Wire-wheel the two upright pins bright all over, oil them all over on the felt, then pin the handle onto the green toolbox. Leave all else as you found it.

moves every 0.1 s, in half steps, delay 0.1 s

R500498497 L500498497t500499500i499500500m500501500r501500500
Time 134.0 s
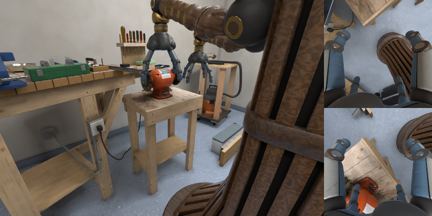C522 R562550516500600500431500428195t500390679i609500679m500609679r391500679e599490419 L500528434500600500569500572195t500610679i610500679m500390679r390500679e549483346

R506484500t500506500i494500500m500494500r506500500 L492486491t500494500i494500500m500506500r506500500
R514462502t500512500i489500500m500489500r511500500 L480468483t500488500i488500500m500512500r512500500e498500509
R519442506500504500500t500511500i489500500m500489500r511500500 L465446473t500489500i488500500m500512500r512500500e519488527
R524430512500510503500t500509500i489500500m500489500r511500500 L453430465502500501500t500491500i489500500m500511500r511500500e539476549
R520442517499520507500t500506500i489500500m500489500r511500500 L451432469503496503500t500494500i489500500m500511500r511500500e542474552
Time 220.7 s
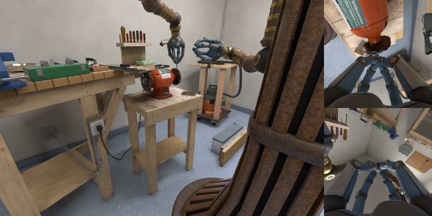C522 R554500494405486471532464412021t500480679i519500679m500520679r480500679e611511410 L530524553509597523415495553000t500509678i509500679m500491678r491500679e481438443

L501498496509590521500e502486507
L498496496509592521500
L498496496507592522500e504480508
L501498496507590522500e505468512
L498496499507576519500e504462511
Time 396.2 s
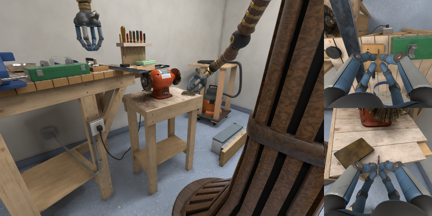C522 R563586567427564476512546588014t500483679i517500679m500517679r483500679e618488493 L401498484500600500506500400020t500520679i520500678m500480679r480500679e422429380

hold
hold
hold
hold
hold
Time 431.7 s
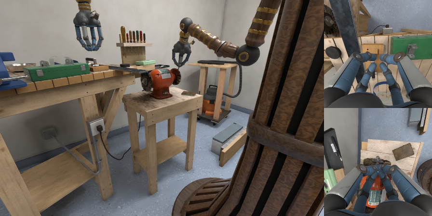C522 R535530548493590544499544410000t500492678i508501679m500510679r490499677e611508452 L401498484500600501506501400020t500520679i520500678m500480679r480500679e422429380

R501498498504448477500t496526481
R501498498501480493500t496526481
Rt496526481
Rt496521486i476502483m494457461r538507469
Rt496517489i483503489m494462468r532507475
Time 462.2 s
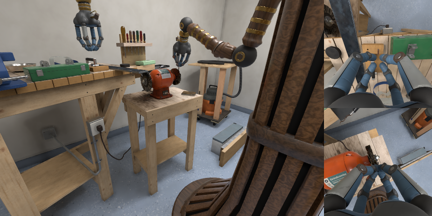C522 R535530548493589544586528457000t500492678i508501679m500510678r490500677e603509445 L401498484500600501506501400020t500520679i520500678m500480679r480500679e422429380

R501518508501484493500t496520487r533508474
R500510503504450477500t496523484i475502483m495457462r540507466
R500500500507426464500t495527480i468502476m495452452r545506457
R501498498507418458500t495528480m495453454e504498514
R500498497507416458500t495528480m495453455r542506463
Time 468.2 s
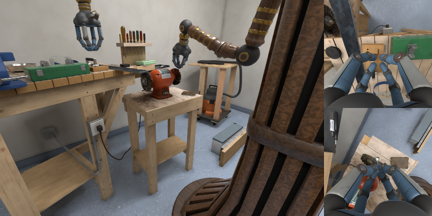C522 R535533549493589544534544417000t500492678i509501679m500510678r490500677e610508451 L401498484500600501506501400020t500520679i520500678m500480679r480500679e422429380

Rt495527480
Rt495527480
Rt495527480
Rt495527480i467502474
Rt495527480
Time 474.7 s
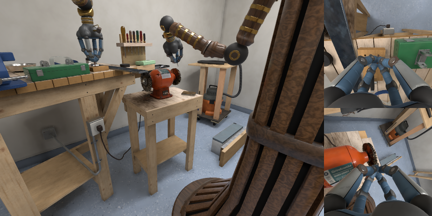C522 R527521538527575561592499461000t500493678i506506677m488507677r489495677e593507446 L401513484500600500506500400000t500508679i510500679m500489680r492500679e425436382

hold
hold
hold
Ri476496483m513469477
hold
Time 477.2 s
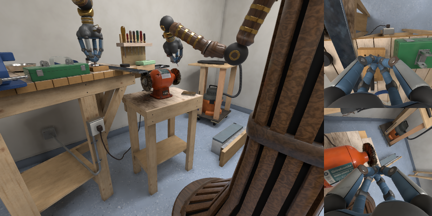C522 R527521538527575561592499461000t500496676i501505675m483505675r490491677e593507446 L401513484500600500506500400000t500508679i510500679m500489680r492500679e425436382

hold
hold
Rt500519486i474496478m522470477r531509477
Rt500518487i476496480m522472479r530509479
hold
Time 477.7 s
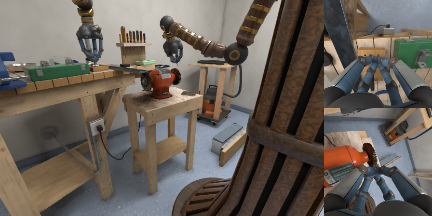C522 R527521538527575561592499460000t500496676i501505674m483505675r490491677e593507446 L401513484500600500506500400000t500508679i510500679m500489680r492500679e425436382

Ri475495480m523472479
hold
hold
Ri475495479
Rt500519486i474495477m523471477r531509477
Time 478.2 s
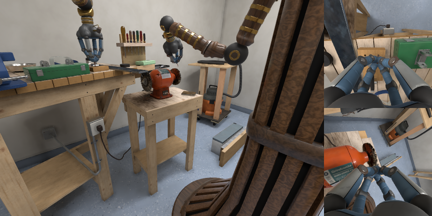C522 R527521538527575561592499461000t500496676i501505674m483505675r490491677e593507446 L401513484500600500506500400000t500508679i510500679m500489680r492500679e425436382

Rt500518487i475495479m523472479r529509479
hold
Ri475495479m524472479
hold
hold
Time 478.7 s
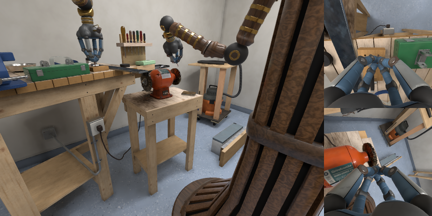C522 R527521538527575561592499461000t500496676i501506674m483505675r490491676e593507446 L401513484500600500506500400000t500508679i510500679m500489680r492500679e425436382

Ri474495479
Li467496474m502538470
Ri474495478
hold
Rm525472479
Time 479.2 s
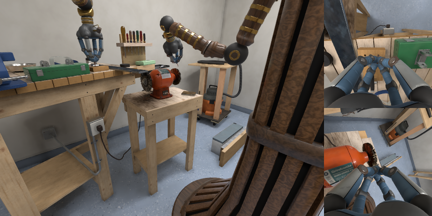C522 R527521538527575561592499461000t500496676i500506674m483505675r490491676e593507446 L401513484500600500506500400000t500508679i510500679m500489680r492500679e425436382

hold
hold
hold
Ri474494478
Rt500519486i473494476m525471477r530509479
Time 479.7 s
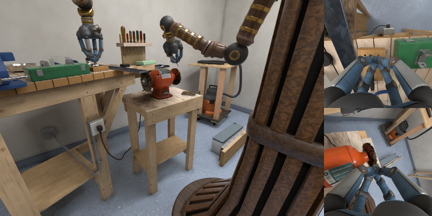C522 R527521538527575561592499461000t500495677i500506674m484505675r491491676e593507446 L401513484500600500506500400000t500508679i510500679m500489680r492500679e425436382

Rt500518487i473494478m525472479r528509481
R515498505500498503500i473494477
R538498517498490509500r529509480
R568500529497480516500i483491486m517475482
R595506539497470521500t500520486i482491485m517475481r530511479
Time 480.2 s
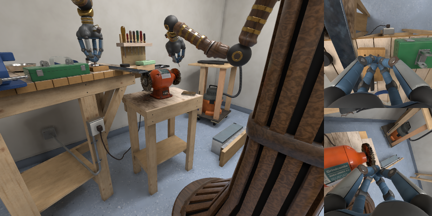C522 R532521540520577561594503466000t500494677i496509671m483503674r491489676e596508444 L401513484500600500506500400000t500508679i510500679m500489680r492500679e425436382

R610512544498464524500t500522483i479491481m517471477r533511476
R608520540498462527500t500525480i475492477m518468473r536511471 Lt500480487m502539469r532497476
R596530529499462528500t500528478i472492473m518465469r540511467
R583538523501462527500
R574546515504462527500m519467471r538513470
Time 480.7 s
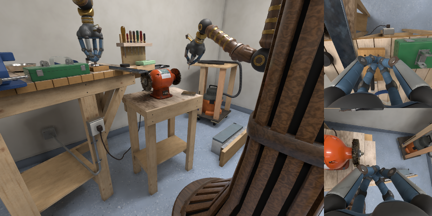C522 R558527550480578559597526498000t500494677i495507670m481501672r492487674e617512426 L401513484500600500506500400000t500508679i510500679m500489680r492500679e425436382

R563556506504464527500
R555566500504464527500
R546576492504464529500
R537586484505464531500r538513469
R528598476507464529500
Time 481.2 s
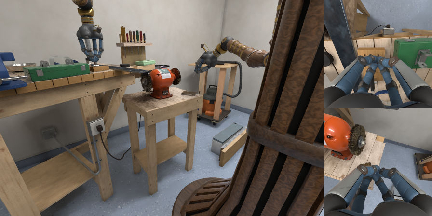C522 R571544550442566547582549532000t500494678i495507670m481501672r492487674e624511414 L401513484500600500506500400000t500508679i510500679m500489680r492500679e425436382

R516600472507466529500
R508582472506472524500
R501558477504480517500
R498528487
R501506496502498501500t500526480i476493478m519470475r535513473
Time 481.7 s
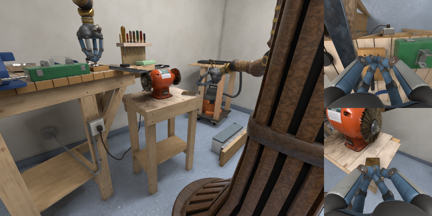C522 R573565544419549533559562552000t500494677i495507670m481501672r492487674e624512417 L401513484500600500506500400000t500508679i510500679m500489680r492500679e425436382

Rt500521484i481493484m519476481r530513479
Rt500520486i483493487m519477484r528513482
Ri483493486
Rr528513481
Rt500521485i482493485m519476483
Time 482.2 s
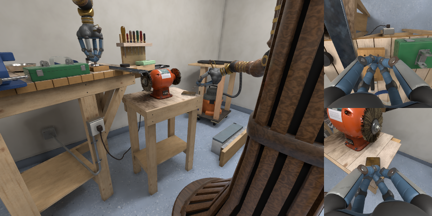C522 R573565543419549533559561553000t500494678i496507671m481501673r492487675e624512418 L401513484500600500506500400000t500508679i510500679m500489680r492500679e425436382

hold
hold
hold
hold
hold
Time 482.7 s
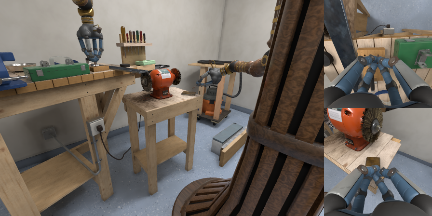C522 R573565543419549533559561553000t500494678i496507671m481501673r492487675e624512418 L401513484500600500506500400000t500508679i510500679m500489680r492500679e425436382

hold
hold
Lt500481487i466496473m501540468
hold
hold
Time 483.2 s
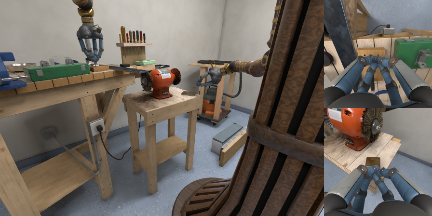C522 R573565543419549533559561553000t500494678i496507671m481501673r492487675e624512418 L401513484500600500506500400000t500508679i510500679m500490680r492500679e425436382

hold
hold
hold
hold
hold
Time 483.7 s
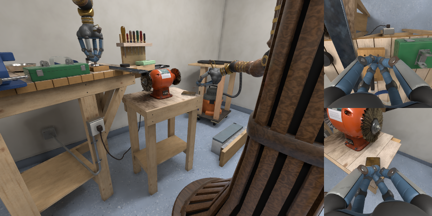C522 R573565543419549533559561553000t500494678i496507671m481501673r492487675e624512418 L401513484500600500506500400000t500508679i510500679m500490680r492500679e425436382

hold
hold
hold
hold
hold
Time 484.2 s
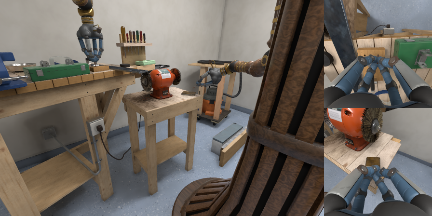C522 R573565543419549533559561553000t500494678i496507671m481501673r492487675e624512418 L401513484500600500506500400000t500508679i510500679m500490680r492500679e425436382

hold
hold
hold
R494504500
R488510505
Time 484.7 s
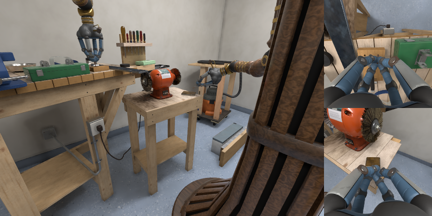C522 R573566543419549533559561553000t500494678i496507671m481501673r492487675e624512418 L401513484500600500506500400000t500508679i510500679m500490680r492500679e425436382

R480514512
R473518516
R473520514
R478520510
R488516505
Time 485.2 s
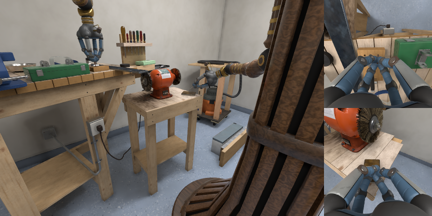C522 R567571547419549533558561553000t500494678i496507671m481501673r492487675e623512422 L401513484500600500506500400000t500508679i510500679m500490680r492500679e425436382

R497514503 Lt500481488m502540467
R504514498
R508512496
R510512495
R508512496
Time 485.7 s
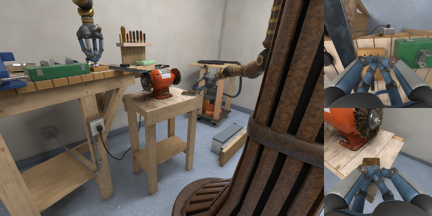C522 R566575547419549533558561553000t500494678i496507671m481501673r492486675e622512424 L401513484500600500506500400000t500508679i510500679m500490680r492500679e425436382

R508510496498500499500r529514481
R507510495
R507512495r526516483
R505510497t500509494i490488494m520486491r518516489
R504506498r514515490
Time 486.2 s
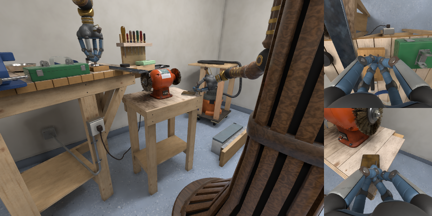C522 R568578546419549533559561553000t500506671i491517667m479496671r500484672e622512424 L401513484500600500506500400000t500508679i510500679m500490680r492500679e425436382

Rt500508494i487483491m521481486r520516485
Rt500510492i484482489m521479484r524516482
Rt500509493i485482490m521480485r523516483
Rt500506495i488482493m521482488r520516486
Rt500502498i494482498m521488494r514516492
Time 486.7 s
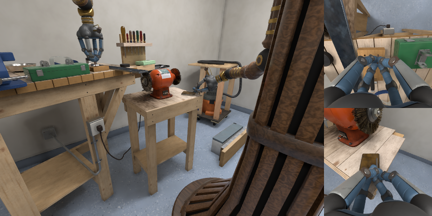C522 R568579547419549533559561553000t500506672i491518668m479497671r499484674e622512424 L401513484500600500506500400000t500508679i510500679m500490680r492500679e425436382

Rt500498501i501482503m521494499r508516497
Rt500494503i507483506m521500502r501515500
Rt500492505i511484508m520505505r497515503
Rt500492505i513485509m519507506r495515503
Rt500493504i510485507m516506505
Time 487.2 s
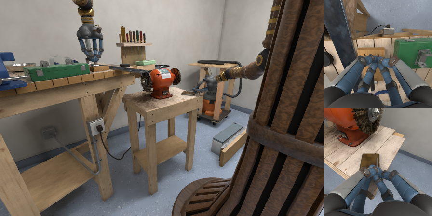C522 R568579546419549533559561553000t500502675i497516672m484499674r494483677e622512424 L401513484500600500506500400000t500508679i510500679m500490680r492500679e425436382

Rt500493503i508487505m514506504r499515501
hold
Ri507489504r502513500
hold
Rm513505503
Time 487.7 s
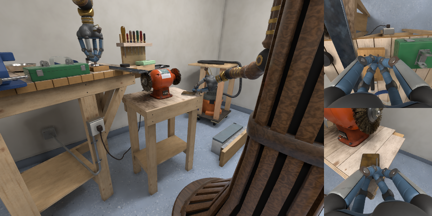C522 R568579546419549533559561553000t500499676i500514674m485501675r488485680e622512424 L401513484500600500506500400000t500508679i510500679m500490680r492500679e425436382

Rt500495502i505490503
Rt500496502i503491502m512503502r505512498
Rt500497501i502491501m512502501r506511497
Ri501492501r507511497
Rt500496501
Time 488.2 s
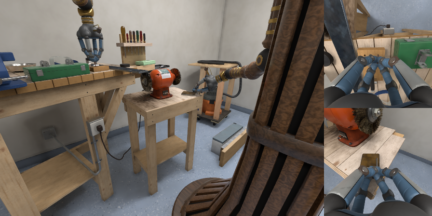C522 R568579546419549533559561553000t500499675i501513674m485501675r489485679e622512424 L401513484500600500506500400000t500508679i510500679m500490680r492500679e425436382

Ri502492502
hold
Rt500496502i502493502m511503502r506511498
Rr506510498
Rt500495502m511504502
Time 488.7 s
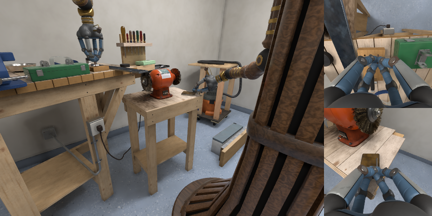C522 R568579546419549533559561553000t500498675i501513674m485501674r489485679e622512424 L401513484500600500506500400000t500508679i510500679m500490680r492500679e425436382

hold
Ri503494502m510504503
Rt500495503
Rm510504503
Rt500494503m510505503
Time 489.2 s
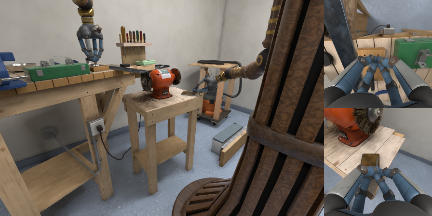C522 R568579546419549533559561553000t500498674i502513674m486502674r488485679e622512424 L401513484500600500506500400000t500508679i510500679m500490680r492500679e425436382

hold
hold
Rm509505503
Rt500494503
hold
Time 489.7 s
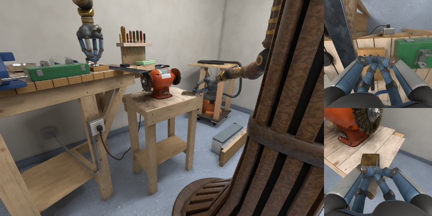C522 R568579546419549533559561553000t500497674i502513675m486503674r488485679e622512424 L401513484500600500506500400000t500508679i510500679m500490680r492500679e425436382

hold
Rt500494503
Lt499482488i465497472
Rr507510497
hold
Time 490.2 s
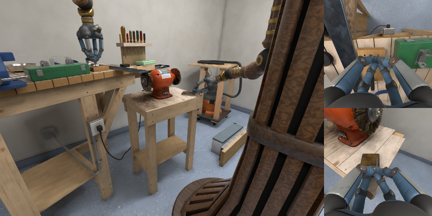C522 R568579546419549533559561553000t500496674i503512675m486504674r488485680e622512424 L401513484500600500506500400000t500508679i510500679m500490680r492500679e425436382

Rr508510497
hold
hold
hold
Rm509504502
